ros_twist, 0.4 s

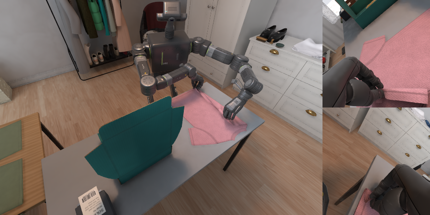R 240 164 38, -3 -1 -100, -33 94 0, 0, tips 11 38 124, 18 49 125, 3 50 126, -13 47 122, -28 49 109. L 597 219 69, -3 -2 -100, -31 95 -1, 0, tips 15 -40 125, 21 -54 126, 4 -51 125, -13 -47 122, -28 -50 110. Base. Camera 1125 -310 782, -69 16 -71, 24 97 -1

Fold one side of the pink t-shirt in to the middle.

right_twist: {linear: {x: 0.006, y: -0.012, z: -0.017}, angular: {x: 0.00, y: 0.00, z: 0.02}}
right_gripper: {position: 0.000}
right_thumb: {thumb_x: 0.000, thumb_y: 0.000, thumb_z: 0.000}
right_index: {index_x: 0.000, index_y: 0.000, index_z: 0.000}
right_middle: {middle_x: 0.000, middle_y: 0.000, middle_z: 0.000}
right_ring: {ring_x: 0.000, ring_y: 0.000, ring_z: 0.000}
right_little: {little_x: 0.000, little_y: 0.000, little_z: 0.000}
left_twist: {linear: {x: 0.018, y: -0.044, z: -0.063}, angular: {x: 0.01, y: 0.00, z: -0.08}}
left_gripper: {position: 0.000}
left_thumb: {thumb_x: 0.000, thumb_y: 0.000, thumb_z: 0.000}
left_index: {index_x: 0.000, index_y: 0.000, index_z: 0.000}
left_middle: {middle_x: 0.000, middle_y: 0.000, middle_z: 0.000}
left_ring: {ring_x: 0.000, ring_y: 0.000, ring_z: 0.000}
left_little: {little_x: 0.000, little_y: 0.000, little_z: 0.000}
cmd_vel: {linear: {x: 0.000, y: 0.000}, angular: {z: 0.000}}
